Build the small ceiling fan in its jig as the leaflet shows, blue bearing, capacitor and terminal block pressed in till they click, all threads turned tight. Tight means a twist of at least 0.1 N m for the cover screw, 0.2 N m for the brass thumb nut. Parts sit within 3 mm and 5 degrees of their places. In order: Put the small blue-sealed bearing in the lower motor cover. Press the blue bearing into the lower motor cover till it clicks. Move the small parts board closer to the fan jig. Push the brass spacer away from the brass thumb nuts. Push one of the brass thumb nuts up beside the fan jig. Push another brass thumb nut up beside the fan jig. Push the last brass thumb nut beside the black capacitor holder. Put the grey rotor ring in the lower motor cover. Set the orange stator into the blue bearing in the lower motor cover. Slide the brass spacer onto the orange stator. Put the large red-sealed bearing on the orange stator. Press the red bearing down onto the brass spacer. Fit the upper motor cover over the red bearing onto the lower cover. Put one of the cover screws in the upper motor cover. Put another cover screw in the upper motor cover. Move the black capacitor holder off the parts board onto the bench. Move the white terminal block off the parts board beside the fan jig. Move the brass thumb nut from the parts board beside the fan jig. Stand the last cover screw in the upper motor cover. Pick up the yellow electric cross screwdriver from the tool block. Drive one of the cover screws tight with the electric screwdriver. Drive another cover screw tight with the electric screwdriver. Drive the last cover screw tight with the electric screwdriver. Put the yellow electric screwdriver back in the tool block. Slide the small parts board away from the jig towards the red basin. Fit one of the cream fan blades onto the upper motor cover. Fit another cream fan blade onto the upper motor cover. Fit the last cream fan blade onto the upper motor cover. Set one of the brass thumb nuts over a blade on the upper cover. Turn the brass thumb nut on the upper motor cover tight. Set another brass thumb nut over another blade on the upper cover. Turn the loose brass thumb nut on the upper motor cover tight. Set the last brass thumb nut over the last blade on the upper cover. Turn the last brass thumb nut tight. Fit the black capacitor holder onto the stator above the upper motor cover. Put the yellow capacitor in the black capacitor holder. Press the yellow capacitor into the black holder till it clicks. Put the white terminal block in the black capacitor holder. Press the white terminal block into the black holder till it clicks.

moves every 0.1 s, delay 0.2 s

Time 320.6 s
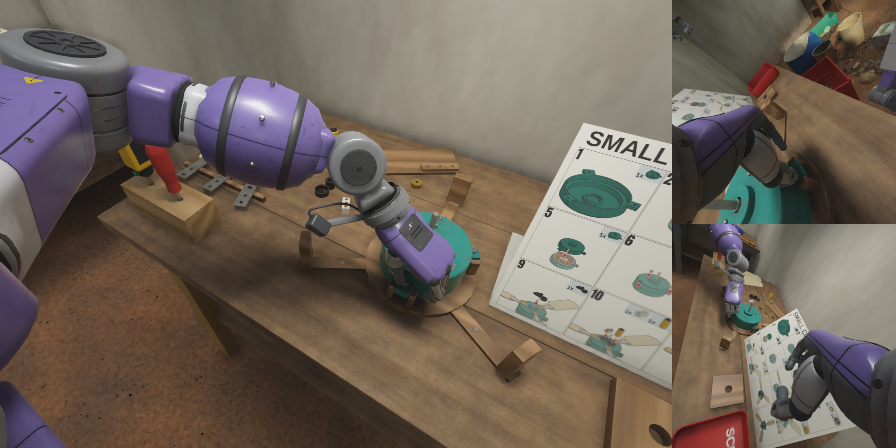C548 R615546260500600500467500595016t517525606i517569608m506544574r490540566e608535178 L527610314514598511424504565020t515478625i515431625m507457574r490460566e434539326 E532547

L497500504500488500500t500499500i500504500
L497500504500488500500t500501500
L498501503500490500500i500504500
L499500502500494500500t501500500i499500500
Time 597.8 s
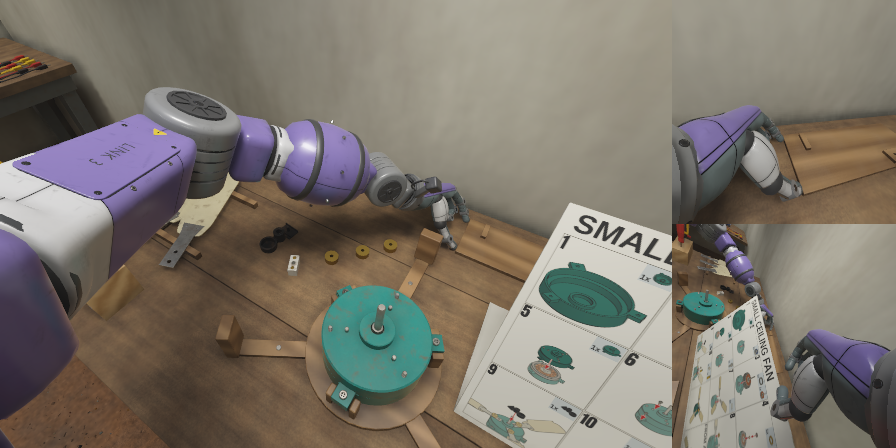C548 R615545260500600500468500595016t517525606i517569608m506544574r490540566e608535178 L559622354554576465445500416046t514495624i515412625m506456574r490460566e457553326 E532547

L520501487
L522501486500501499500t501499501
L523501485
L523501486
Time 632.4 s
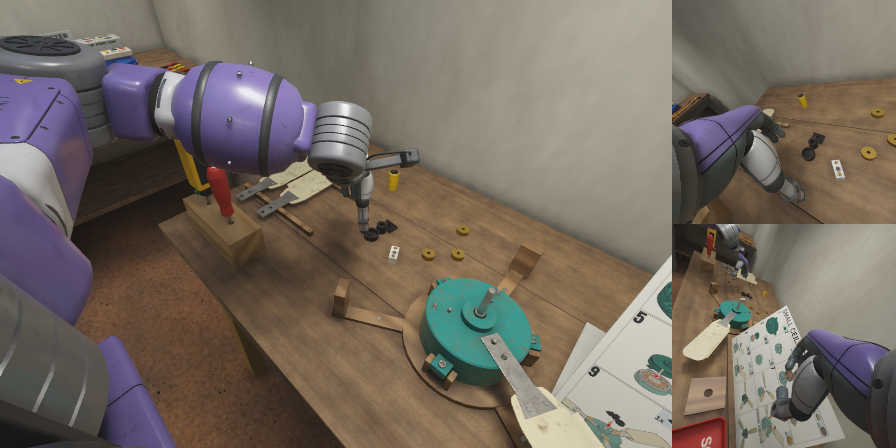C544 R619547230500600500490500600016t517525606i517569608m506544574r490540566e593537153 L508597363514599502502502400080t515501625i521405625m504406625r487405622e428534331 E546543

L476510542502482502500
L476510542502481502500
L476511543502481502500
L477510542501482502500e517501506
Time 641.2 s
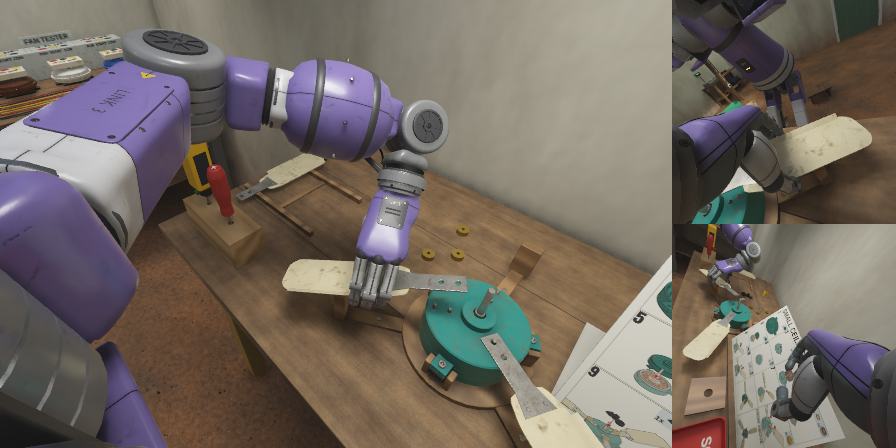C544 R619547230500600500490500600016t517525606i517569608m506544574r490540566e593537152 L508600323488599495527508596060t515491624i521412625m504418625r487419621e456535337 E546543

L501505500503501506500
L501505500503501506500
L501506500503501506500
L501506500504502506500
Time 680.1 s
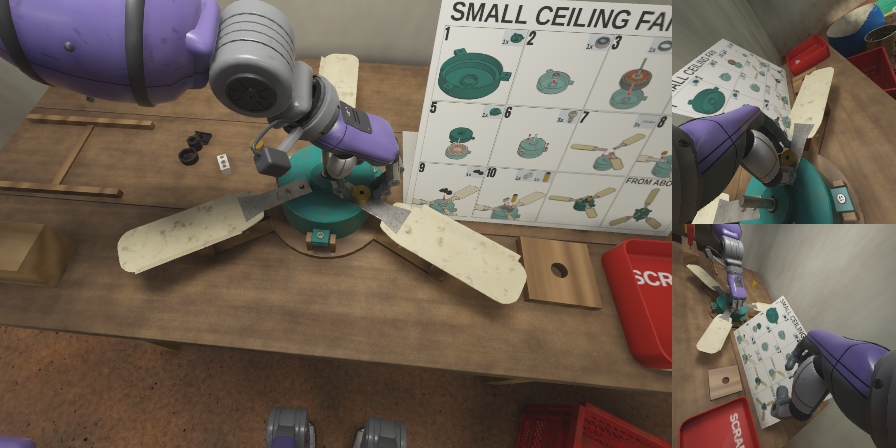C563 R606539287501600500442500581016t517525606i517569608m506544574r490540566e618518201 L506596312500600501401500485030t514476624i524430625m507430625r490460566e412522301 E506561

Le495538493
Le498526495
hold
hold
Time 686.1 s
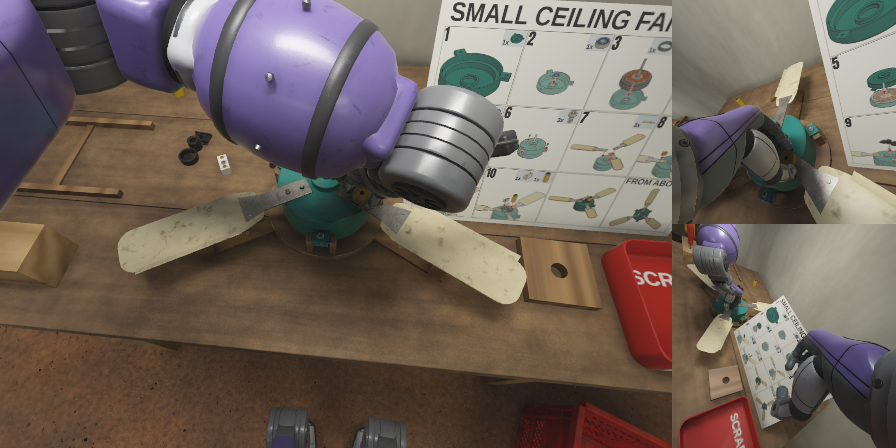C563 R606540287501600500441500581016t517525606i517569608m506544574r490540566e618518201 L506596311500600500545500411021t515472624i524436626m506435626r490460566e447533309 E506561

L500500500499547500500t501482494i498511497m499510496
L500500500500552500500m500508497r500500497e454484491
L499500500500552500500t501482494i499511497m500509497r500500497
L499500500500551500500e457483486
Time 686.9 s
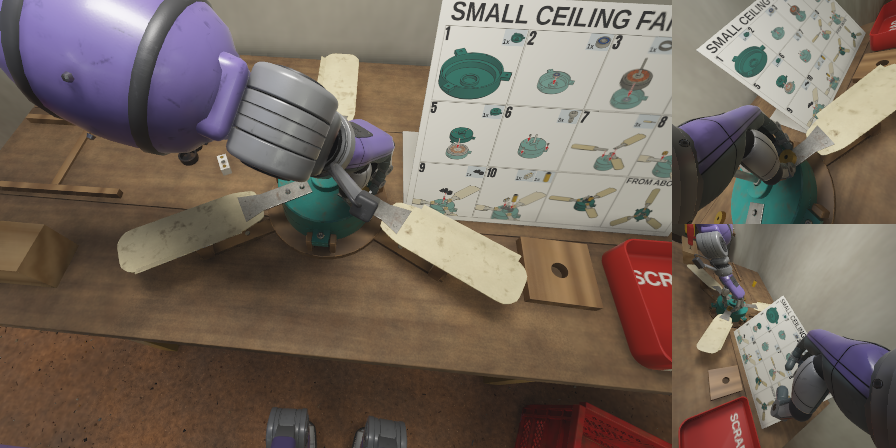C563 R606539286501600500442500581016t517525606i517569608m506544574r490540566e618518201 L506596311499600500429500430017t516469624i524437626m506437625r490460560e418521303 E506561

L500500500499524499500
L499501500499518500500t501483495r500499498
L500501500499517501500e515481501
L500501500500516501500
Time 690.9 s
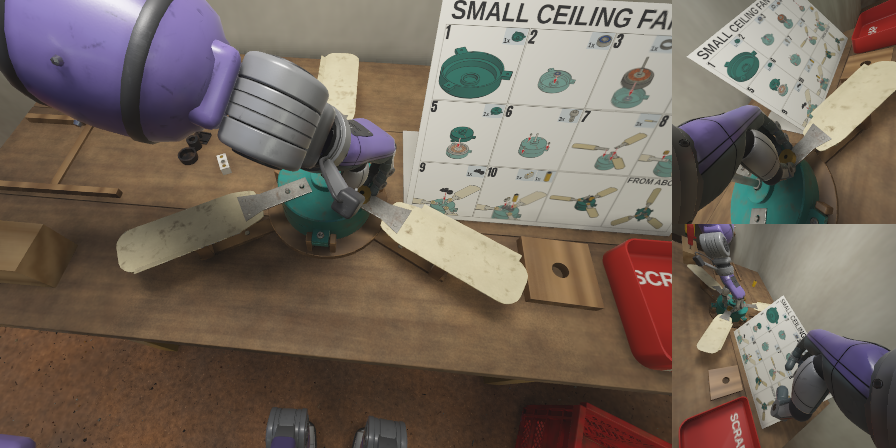C563 R606539286501600500441500581016t517525606i517569608m506544574r490540566e618518201 L506596311499600500421499439018t516469623i524437625m506436624r490459562e417517303 E506561

L500500500500514500500
L500500500499513500500t500490497i499507498m500504498r500499497e515478500
L500500499499514501500t501488497i499508498r500499498
L500500500500514500500t501490497i499507498
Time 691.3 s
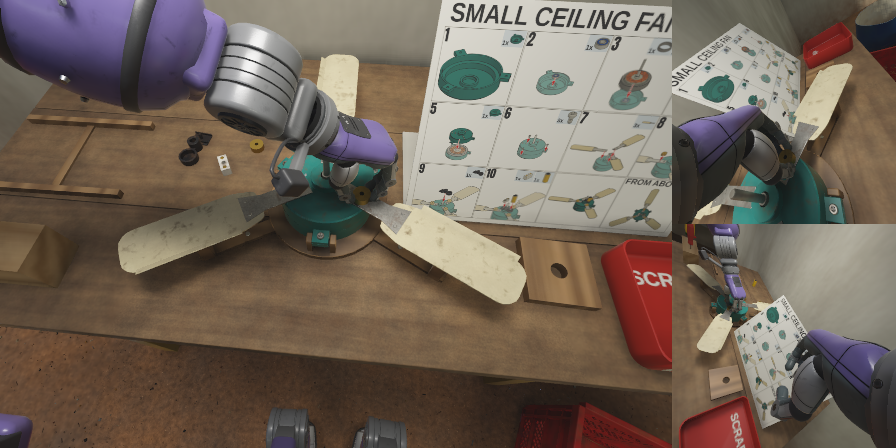C563 R606540287501600500441501581016t517525606i517569608m506544574r490540566e618518201 L506597311500600500405500469018t515469623i523437625m506436624r490459558e418510302 E506561

L500500501501513500500r500499499e510492500
L500500501501515500500t501487496i499508497m500505498e483525502
L499500500500520500500t500488497i499507498m500504499
L499500500499523500500t500489497i499506498m500503499
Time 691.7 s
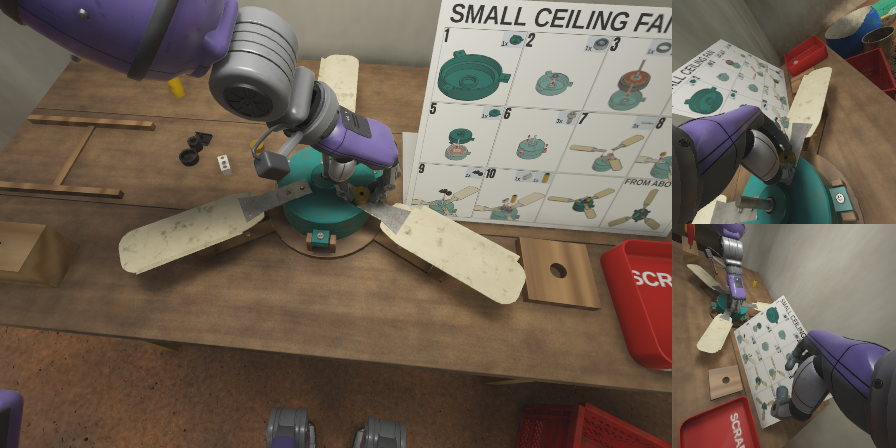C563 R606540287501600500442500581016t517525606i517569608m506544574r490540566e618518201 L506597312500600500401500488019t515470624i523437625m506437624r490457556e425501301 E506561

Lt500496499i499503499m500502499
L500499500500503500500t500501500i499500500m500500499
L500499500501492500500t500502500i500499500m500499500
L500500500501486500500t500502500i500499500m500499500
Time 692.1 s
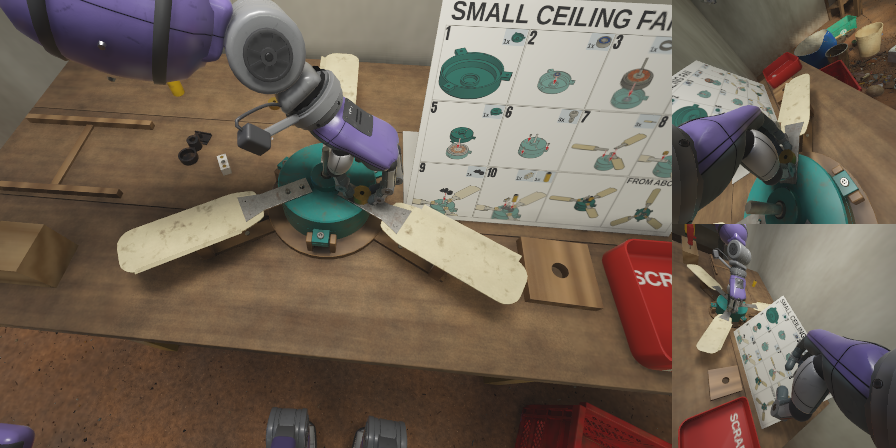C563 R606539286501600500442500581016t517525606i517569608m506544574r490540566e618518201 L506596311500600500401500513019t515470624i524436625m506436624r490457556e418515302 E506561

L500500500500483500500t500503500i500498500m500498500e518462497
L499500500500482500500m500498500e521466497
L499500499500484500500i500498500
L500500498499484500500
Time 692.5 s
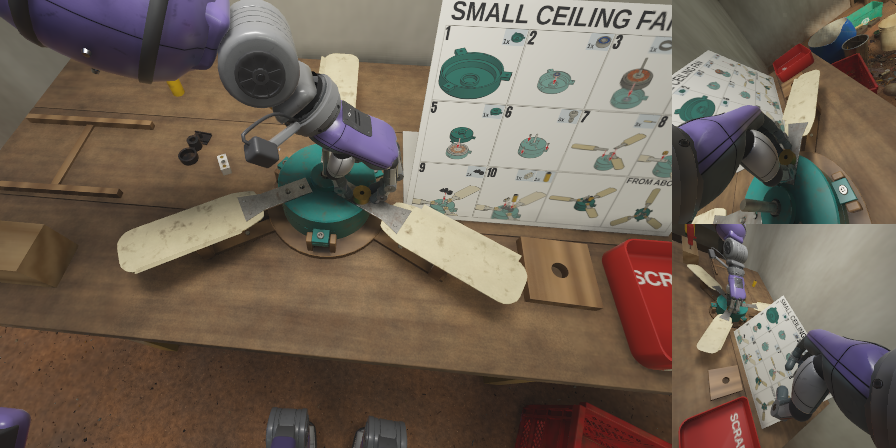C563 R606539286501600500441500581016t517525606i517569608m506544574r490540566e618518201 L506596312500600500400500496024t515473624i524434625m506434624r490457556e422506302 E506561

L500500500499484500500i500498500r500501503
L500499501500483500500i500499500e478535501
L500499501501484500500r500501502
L500500501501484500500r500501502
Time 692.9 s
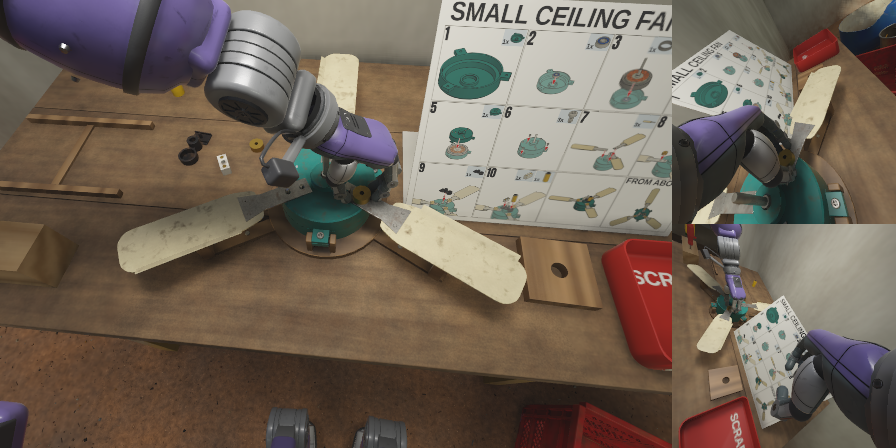C563 R606539287501600500441500581016t517525606i517569608m506544574r490540566e618518201 L505597311500600499404500473027t515474624i524432625m506432624r490457556e420507301 E506561

L500502499500476500500m500499501r500501504
L501500499500461500500t500501501r500501505e507524507
Re500503501 L501500500500450499500i500499500m500499501r500501505
L501499500501446499500m500499500
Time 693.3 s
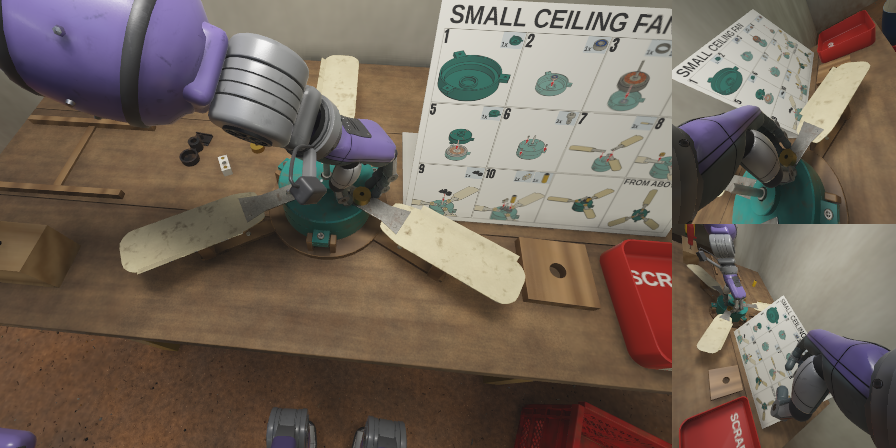C563 R606540287501600500442500581016t517525606i517569608m506544574r490540566e618518201 L505598312499600500414499449028t515474624i523431625m506432625r490459560e415519302 E506561

L501498500501450500500t500495500i500505500m500505500r500500503
L501501499500459501500t500494500i500505500e539512511
L501501499500473501500t500494500i500505500m500505500r500500501
L500501499500490501500t500498499i500501499m500500499
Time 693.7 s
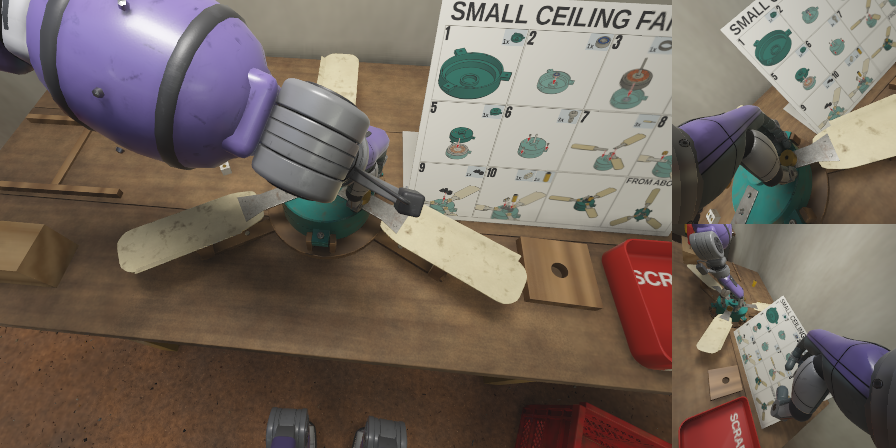C563 R606539287501600500442500581016t517525606i517569608m506544574r490540566e618518201 L506596311501600500469500405028t515474625i524432625m506432625r490460565e427527307 E506561

L499501500500507500500t501491497i500503499m500503498r500500498
L499501500500521500500t502484495i499507498m500507497r500500497
L499501500500534501500t502487497i499506499m500506498r500500497e471490492
L500501500500545501500t501487496i499507498m500506498r500500497e463483489
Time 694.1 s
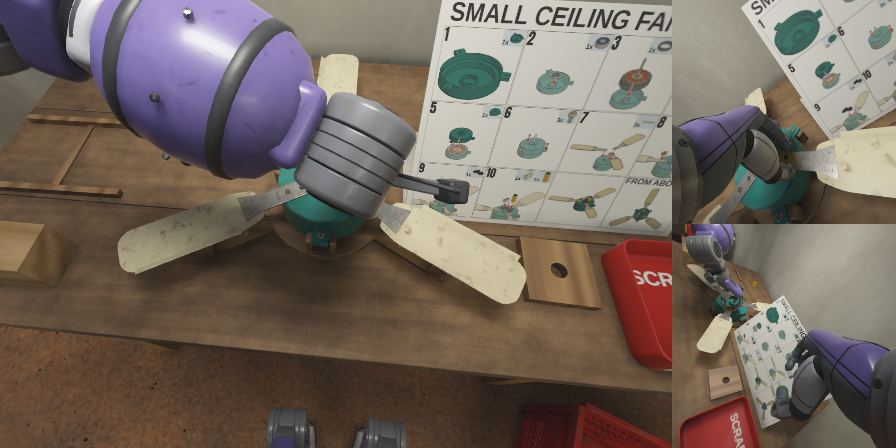C563 R606540287501600500441500581016t517525606i517569608m506544574r490540566e618518201 L506597311500600500487500401020t515470624i524435625m506435625r490460566e432529308 E506561

L499501500500551500500t501485495i499508497m500507497r500500497
L499501500499555500500t500483494i499509497m500508497r500500497e472475487
Re500499500 L499500500499548500500r500500497
L500500500499533499500r500499497
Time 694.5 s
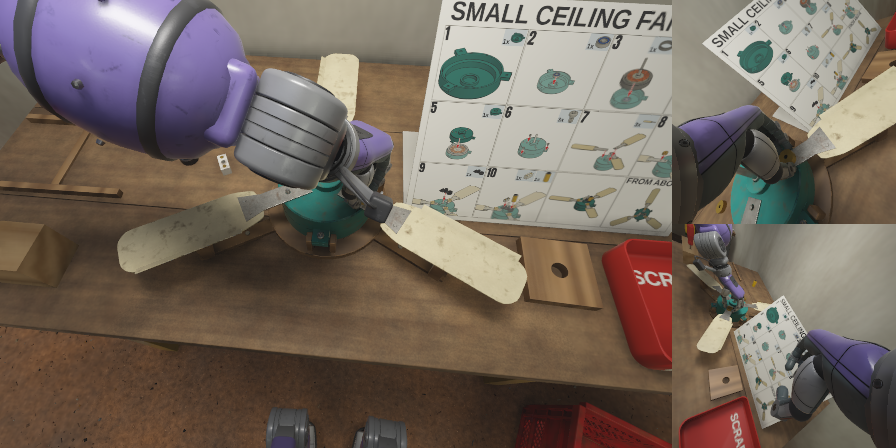C563 R606539286501600500441500581016t517525606i517569608m506544574r490540566e618518201 L506596311499600500435500424018t516469624i524436625m506436624r490460562e419523304 E506561

L500500500500522499500r500499497
L500500500500519500500t500487496i498507498m499507498
L500500499499519500500t501489497i499506499m499506498r500499498
L500500500499518500500i499505499e514480500
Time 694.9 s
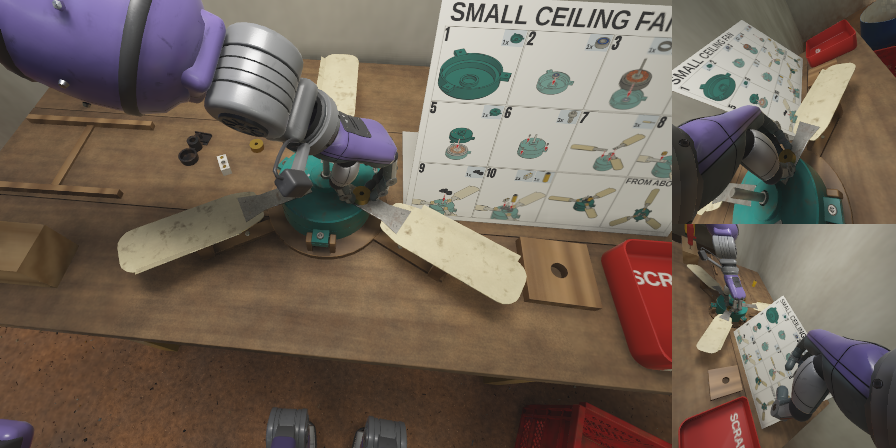C563 R606539287501600500441500581016t517525606i517569608m506544574r490540566e618518201 L505597311500600500405500468018t515469624i524436625m507436625r490459558e417513301 E506561

L500500501500519500500i499506498r500499499e500509502
L500501501500522500500t500489497m501505498r500499500e483536503
L500500500500522500500t500491498i499504499m500503499
L500500500500513500500t500497499i500501500m500501500
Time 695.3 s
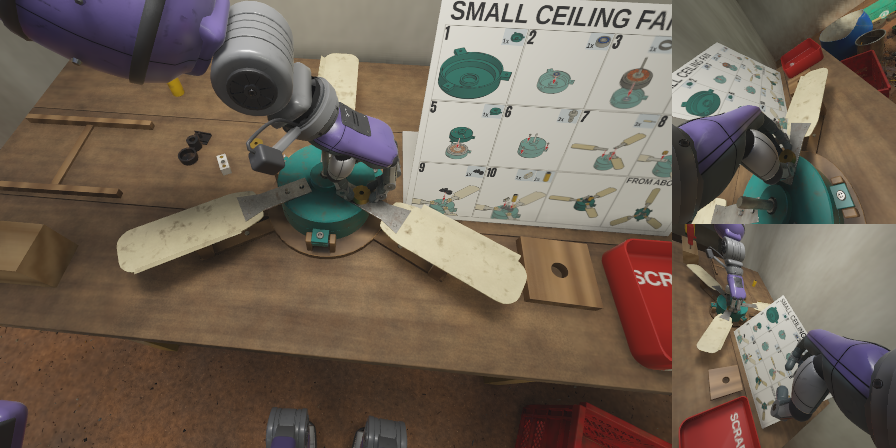C563 R606539287501600500441500581016t517525606i517569608m506544574r490540566e618518201 L505596312500600500400500494018t516469624i524436625m505437625r490458556e420507302 E506561

L500499499500502500500t500501500i500500501m499500500r500501500
L500500500500490500500t500501500i500499500m500499500
L500500500501482500500t500501500i500498500m500498500e507475498
L499500500500478500500t500502500i500497500m500497500e509477498
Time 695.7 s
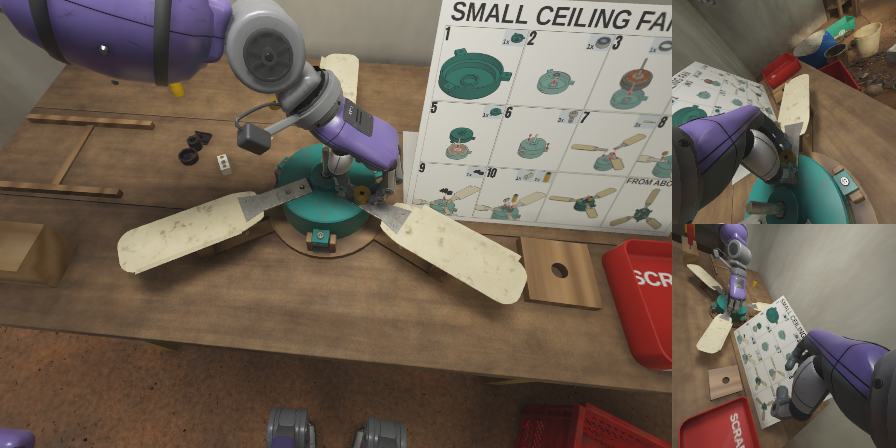C563 R606539287501600500442500581016t517525606i517569608m506544574r490540566e618518201 L506596312500600500401500512020t516471624i524435625m506436625r490457556e417516302 E506561

L500500498500478500500t500503500i500497500m500497500e497495498
L500500499500476500500e487520499
L501500500500475500500t500502500r500501502e481535498
L500499501500475500500r500501505
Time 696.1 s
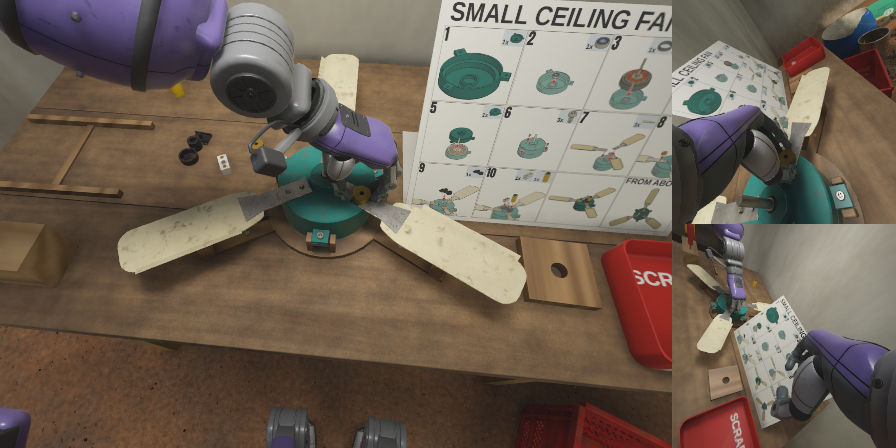C563 R606540287501600500442500581016t517525606i517569608m506544574r490540566e618518201 L505597311500600500401500485026t516473624i524432626m505433625r490458556e418510302 E506561

L500500501500469500500t499501500m501499500r500502506
L501501500500457500500t499501500r500501506
L501499500501448499500r500500505
L501499500501446499500i500501500r500500504e537523514
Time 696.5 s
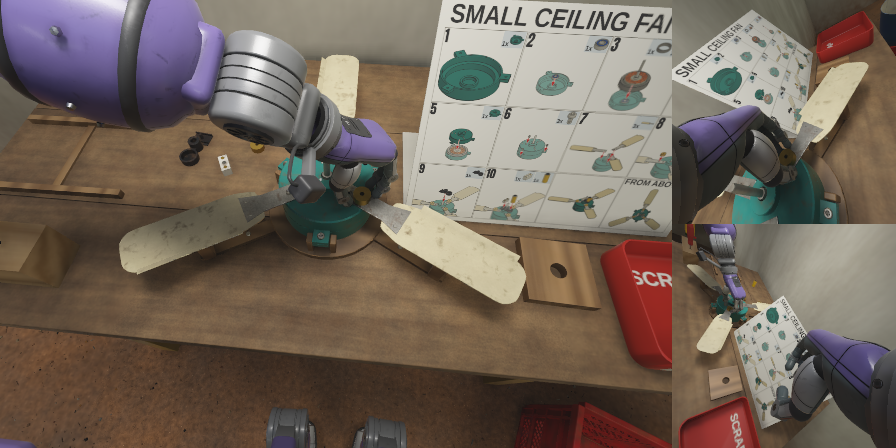C563 R606540287501600500442500581016t517525606i517569608m506544574r490540566e618518201 L505597311499600499414499449028t516475624i524431625m506432625r490460560e414523302 E506561

L501500500501451500500t500496500i500505500m500504500
L501500499500459501500r500500501e541513511
L501500499500474501500t500496500i500505500m500504500
L500501499500491501500t500496500i500504500m500504500
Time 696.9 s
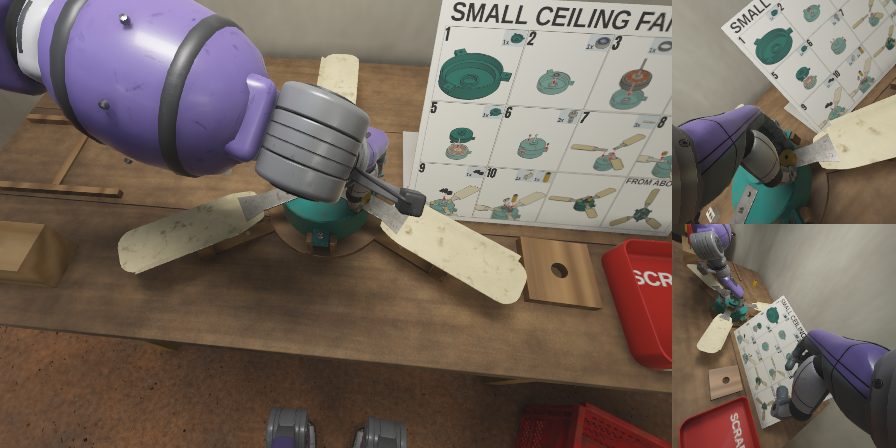C563 R606540287501600500441500581016t517525606i517569608m506544574r490540566e618518201 L506596311501600500470500405028t515474624i524433626m506432625r490460566e426532306 E506561

L500501500500509500500i500501500m500499500
L499501500500523500500t500496499i499503499m500502499r500500499e480492495
L499501500500536500500t501489497i499507498m500505498r500500497
L499501500500545501500t501482494i498511497m499509497e462485488
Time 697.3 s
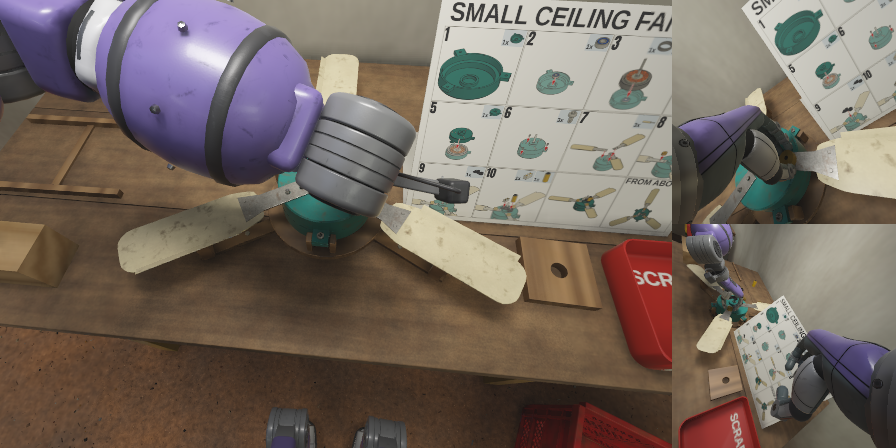C563 R606540287501600500441500581016t517525606i517569608m506544574r490540566e618518201 L506597311500600500487500401021t515471624i524436626m506435625r490460566e431534307 E506561

L499501500500552500500t501482494r500500497e463480486
L499501500499554500500t501481494i498512496m500509497r500500497
L499501500499548500500e485473492
L499501500500536499500t501482494r500500497e501470497
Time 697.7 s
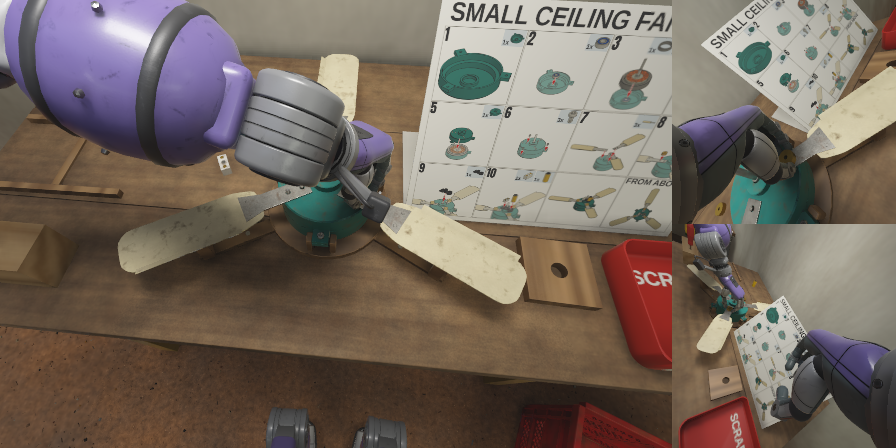C563 R606539287501600500442500581016t517525606i517569608m506544574r490540566e618518201 L506597311499600500433500425018t516469624i524437626m506436625r490460563e417528303 E506561

L499501500500528499500t501482494r500499497
L499501500499526500500
L499500501500525501500r500499498e507494503
L500500502500526500500e497520502
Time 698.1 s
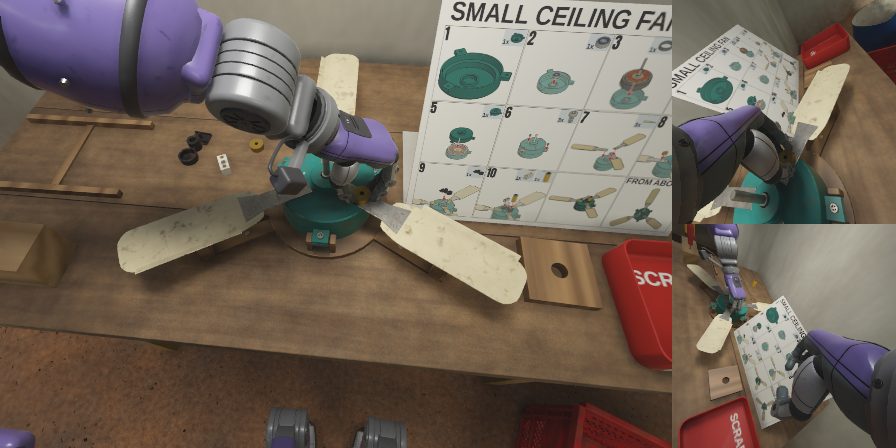C563 R606539287501600500442500581016t517525606i517569608m506544574r490540566e618518201 L506597311500600500404500473018t515469624i524437625m506436625r490460559e415516301 E506561

L500500501500525500500r500499498
L500500500500518499500
hold
hold
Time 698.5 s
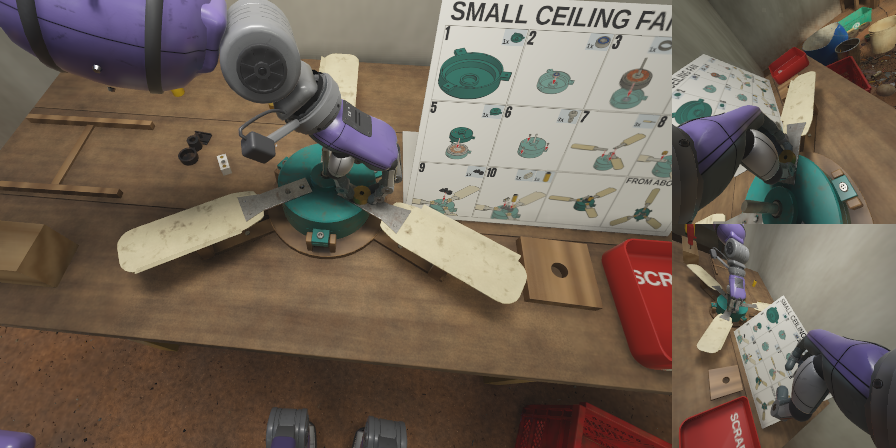C563 R606539286501600500441500581016t517525606i517569608m506544574r490540566e618518201 L506596312500600500400500509018t515469624i524437625m507436625r490458557e416519302 E506561

hold
L500500500500498501500t501491497i499505498m500505498
L500499500500495501500t500501500i500501500m500501500
L500500501500486500500i500499500m500499500
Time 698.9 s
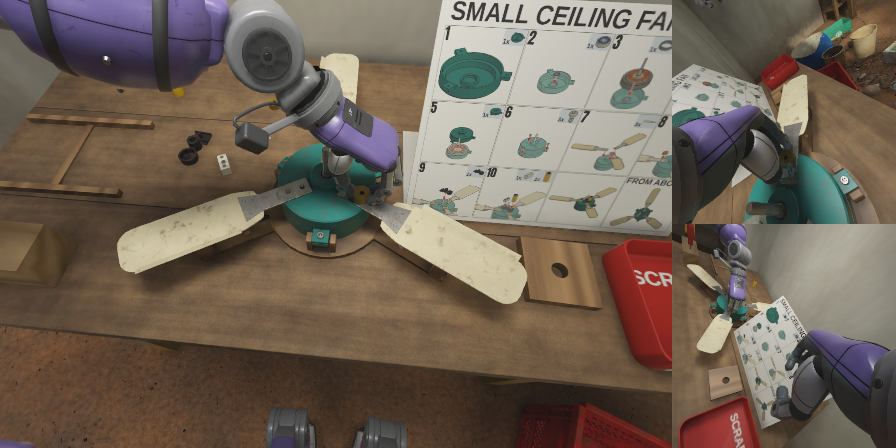C563 R606539286501600500442500581016t517525606i517569608m506544574r490540566e618518201 L506596312501600500401501515018t515469624i524437625m507436625r490458556e415521302 E506561

L499500500500478500500t500501500i500498500m500498500
Re500500500 L499500499500474500500t500501500i500498500m500498500e498490497
L500500498500472500500t500503500i500498500m500497500e490515497
L500500500500470500500t500503500i500497500m500497500e485535497
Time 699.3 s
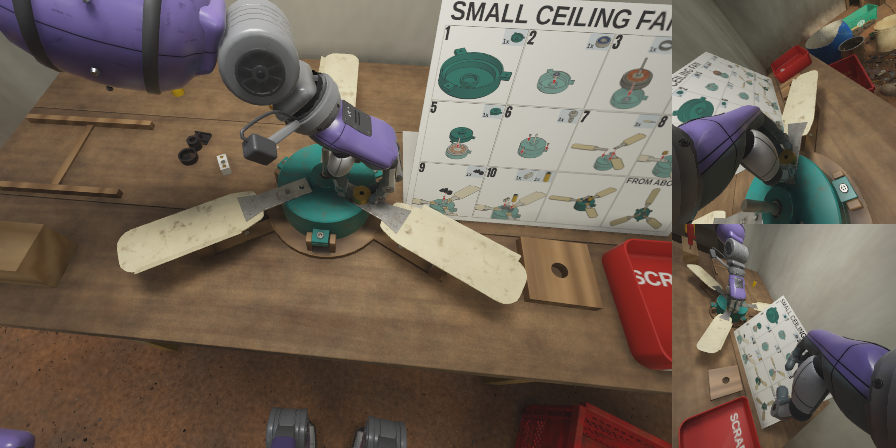C563 R606539287501600500441500581016t517525606i517569608m506544574r490540566e618518201 L505597312500600500400500497022t515471624i524435626m507434625r490458556e416516302 E506561

L500500501500468500500
L500500501500460500500i500498500r500500501
L502499501501452499500t500501500r500501505
L502499500501447499500r500502506
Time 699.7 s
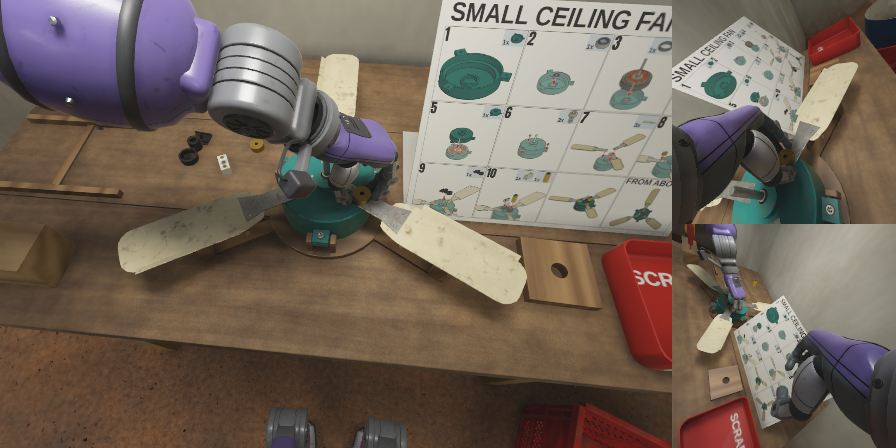C563 R606540287501600500441500581016t517525606i517569608m506544574r490540566e618518201 L505597311499600499410499456028t515474624i524432626m507431625r490458556e412525301 E506561

L501499500501447500500t500498501i499504500m500503500r500502508e541520515
L501500499501454500500t500496501i499506500m500505500
L501501499501465500500t500495500i500506500m500505500
L500501499500481501500t500495500i500504500m500505500
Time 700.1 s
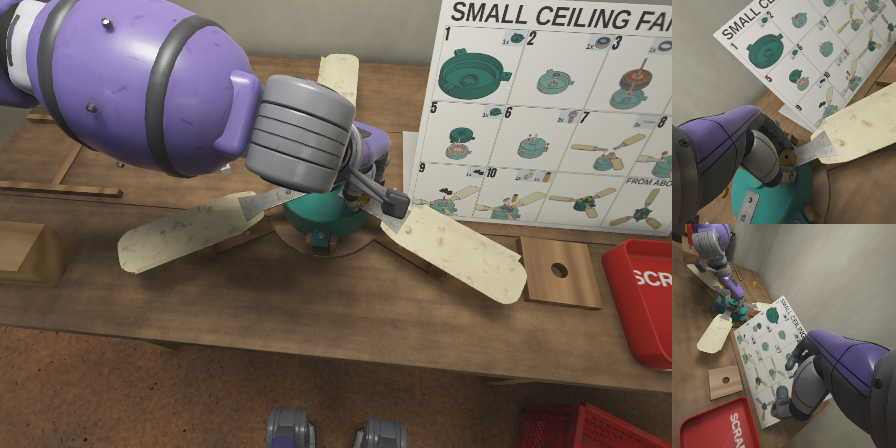C563 R606539287501600500442500581016t517525606i517569608m506544574r490540566e618518201 L506596311501600500461500408028t515475624i524432626m507431625r490460563e422535305 E506561

L500501500499498501500t501495499i500503499m500502499e505497501
L500501500500515501500t502488496i499506497m499505497r500499498e488491498
L499501500500528500500t502481493i498510496m499508496r500500497
L499501500500540500500r500500497e463486490
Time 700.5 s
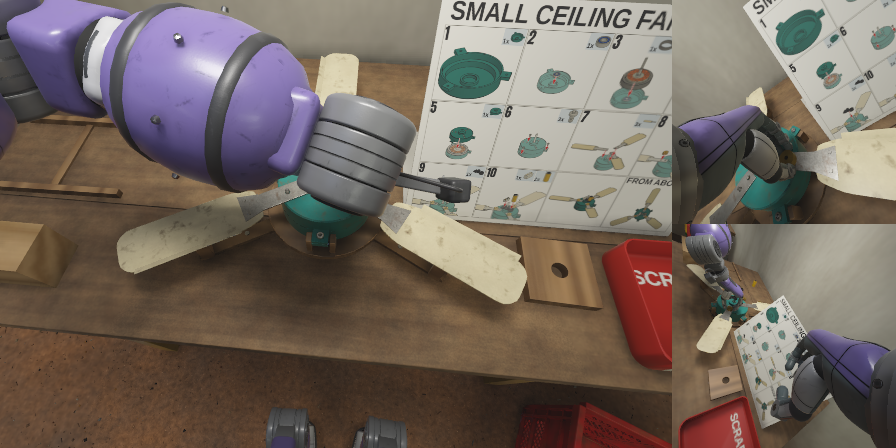C563 R606539287501600500441500581016t517525606i517569608m506544574r490540566e618518201 L506596311500600500490500400020t515471625i524436626m507435626r490460566e431538307 E506561

L499501500500548500500t501481494i498510497r500500497
L499501500499553501500t501482494r500500497
L499501500499554500500r500500497e475473489
L499500500499546499500i498511497m500508497r500499497e492466495
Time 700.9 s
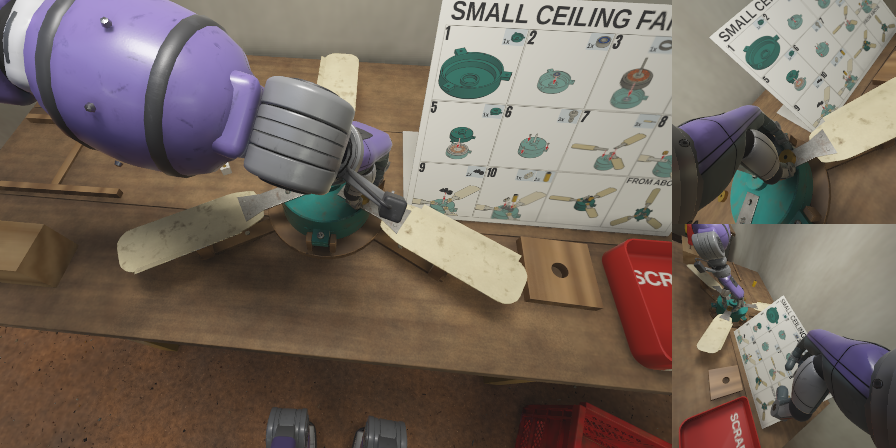C563 R606539286501600500442500581016t517525606i517569608m506544574r490540566e618518201 L506596311500600500442500418018t515469624i524437625m506436624r490460562e418533303 E506561

L499500500500537499500
L500501500500532500500
L499501501500530500500r500499498
L500500501500530500500
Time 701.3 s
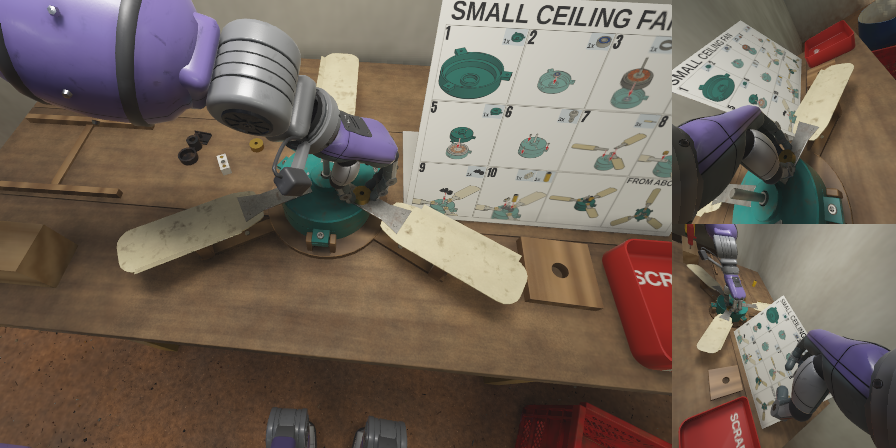C563 R606539286501600500441500581016t517525606i517569608m506544574r490540566e618518201 L505596311500600500404500471018t515469624i523436625m506436624r490459558e412521301 E506561

L500500501500524500500t500490497i499506498m500504498r500500499
L500499500t500499500i500501500m500501500r500501501
L500499500500496500500t500501500i500499500m500499500
L500500500500482500500t500501500i500499500m500498500
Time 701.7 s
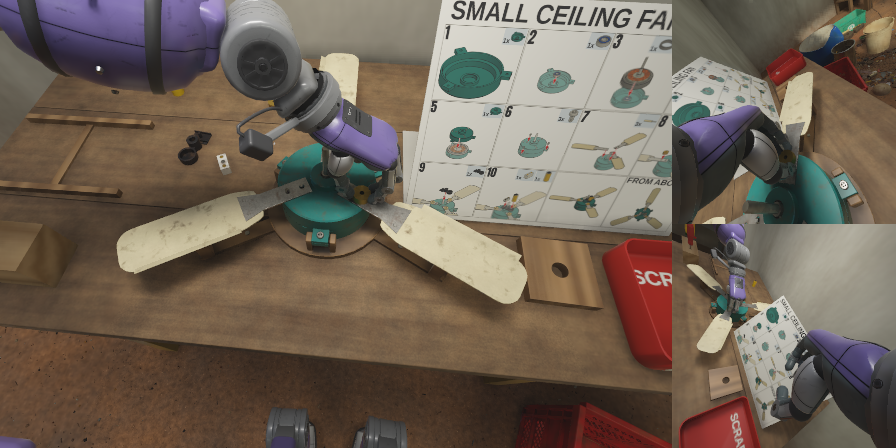C563 R606539286501600500442500581016t517525606i517569608m506544574r490540566e618518201 L505596311500600500401500510018t515469624i523437625m506436624r490458557e415521302 E506561

L499500500500474500500t500501500i500498500m500498500e498488497
L500500499500470500500t500502500i500498500m500497500e493508497
L501500499500469500500t500503500i500497500e488529497
L501500500500468500500e490541497
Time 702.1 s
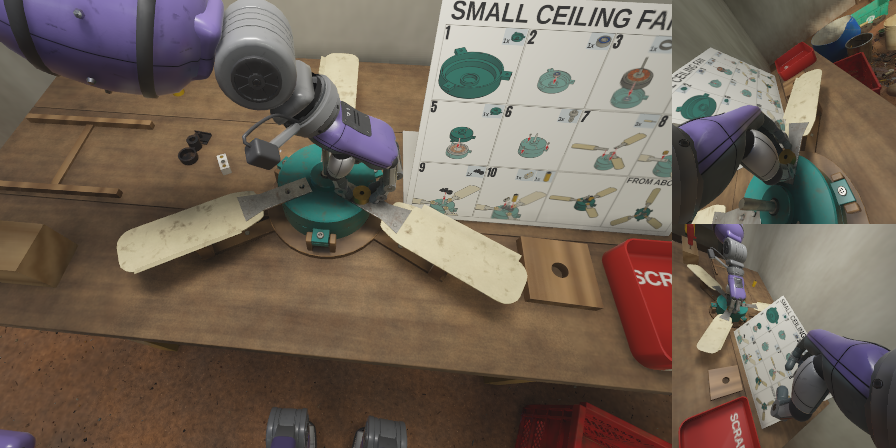C563 R606539287501600500441500581016t517525606i517569608m506544574r490540566e618518201 L505597312500600500400500492022t515471624i524434626m506434625r490459558e414518301 E506561

L500499501500461500500t500502500r500500504e499541499
L500500501501452500500t500502500r500501506
L501500500501447499500r500501506
L502499500501447499500t500499501i500503500r500500505
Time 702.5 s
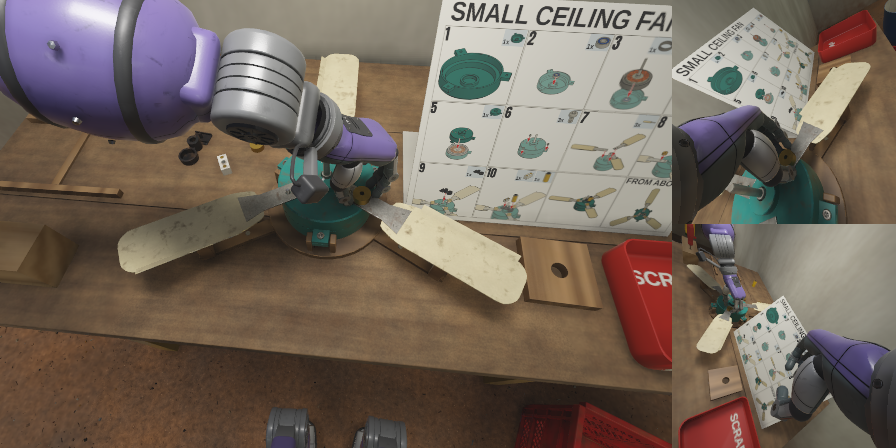C563 R606539287501600500442500581016t517525606i517569608m506544574r490540566e618518201 L505597311499600499416499446028t515474624i524431626m506431625r490459559e411532301 E506561

L501500500501453500500t500496501i500506500m501504501e543516513
L501500500501462501500t500495500i500506500
L501501499500479501500t500494499i500505499m500504500
L500501499500494501500t501496499i500502499m500501499
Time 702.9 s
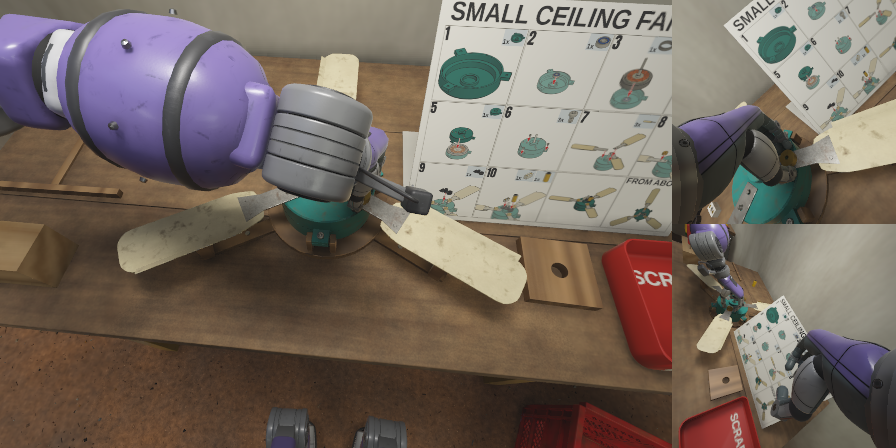C563 R606539287501600500442500581016t517525606i517569608m506544574r490540566e618518201 L506596311501600500473500404026t515474625i524434626m506432625r490460566e425542305 E506561

L499501500500511501500t501490497i499506498m500504498r500500498
L500501500500525500500t502485496i498508498m500506498r500500497e477489495
L500501500500538500500t501485496i498509498m500507498
L499501500499548500500t501484495i499509497r500500497
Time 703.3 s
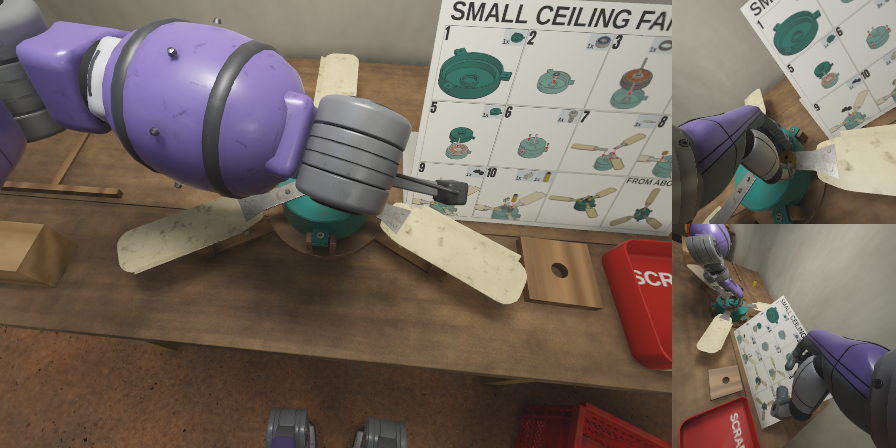C563 R606539287501600500441500581016t517525606i517569608m506544574r490540566e618518201 L506596311500600500485500401020t515470624i524436625m506435625r490460566e429543305 E506561

L499501500499553500500t501481494i499510497m499507497r500500497e461480486
L499501499499554500500m499508497
L499501500500548500500r500500497e486471495
L499501500500541499500t502482494
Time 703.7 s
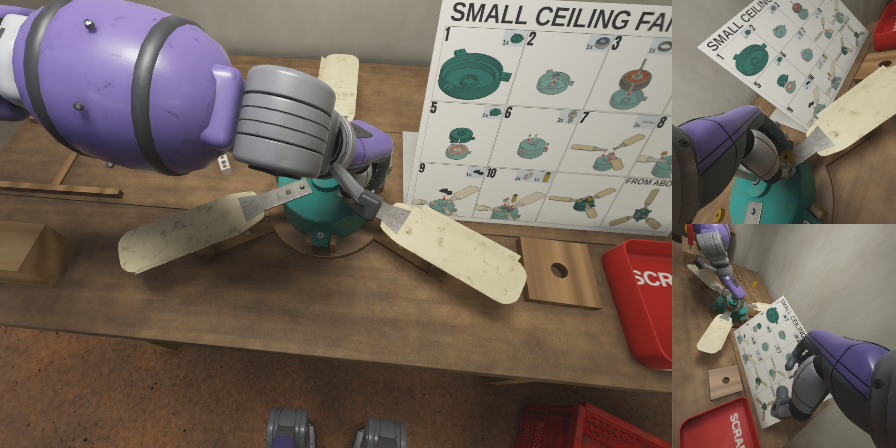C563 R606540287501600500441500581016t517525606i517569608m506544574r490540566e618518201 L506597311499600500430499429018t515469624i524437625m506436625r490459562e414536301 E506561

L499501500499535500500
L499501501499534500500i498511497r500499497
L500501501499532500500t502484495i498510497m500507497r500499498
L500500500500523499500t501493498i499505499m500503499r500500499
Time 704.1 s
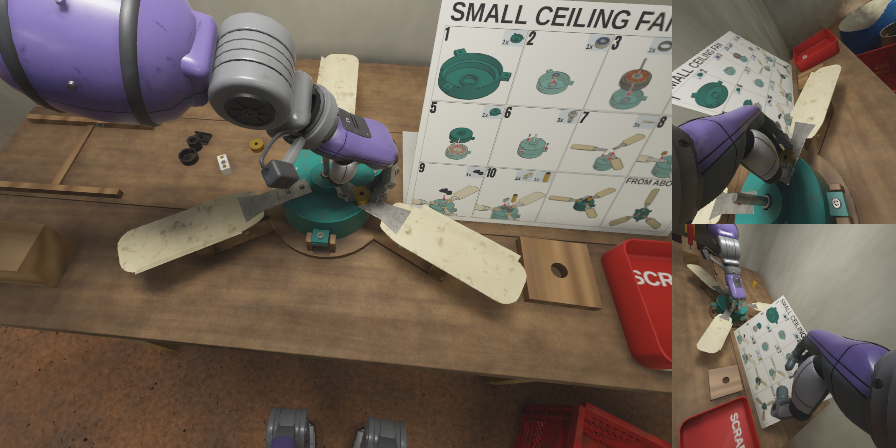C563 R606540287501600500442500581016t517525606i517569608m506544574r490540566e618518201 L505597311500600500402500482018t515469624i524437625m506436625r490459559e411526301 E506561

L500499500500508500500t499500500i500500499m500499500r500501502
L500499500500491500500t500501500i500499500e501491500
L500500500500477501500t500501500i500498500m500498500
L500500499500469500500t500502500i500498500m500498500e495496497
